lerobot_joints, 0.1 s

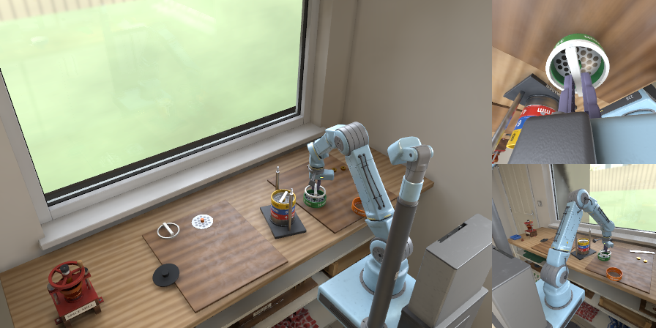R joints -4 32 -19 106 0 53 4, 541 -88 86, -1 0 -100, -65 -76 0, 10. Torso joints 464. Base. Camera -531 1025 1241, 68 -47 -56, -57 -82 -1
{"j1.pos": -3.5, "j2.pos": 31.6, "j3.pos": -19.1, "j4.pos": 105.9, "j5.pos": 0.1, "j6.pos": 52.9, "j7.pos": 3.8, "grip.pos": 14, "t1.pos": 463.5, "forward.pos": 0.0, "left.pos": 0.0, "turn_left.pos": 0.0}

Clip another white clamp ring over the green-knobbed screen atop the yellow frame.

{"j1.pos": -4.4, "j2.pos": 31.7, "j3.pos": -20.1, "j4.pos": 106.6, "j5.pos": 1.3, "j6.pos": 52.3, "j7.pos": 7.2, "grip.pos": 0, "t1.pos": 463.5, "forward.pos": 0.0, "left.pos": 0.1, "turn_left.pos": 0.0}
